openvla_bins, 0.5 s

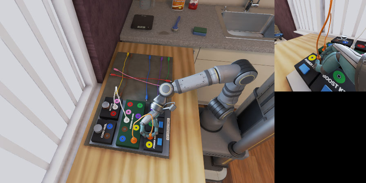R 55 197 699, 14 99 7, -98 15 -15, 0, tips 18 29 91, 15 48 93, 4 29 85. Base. Camera 1623, -1 -61 -79

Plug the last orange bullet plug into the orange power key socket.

129 129 130 128 128 128 0 128 128 128 128 129 129 128 131 131 128 128 128
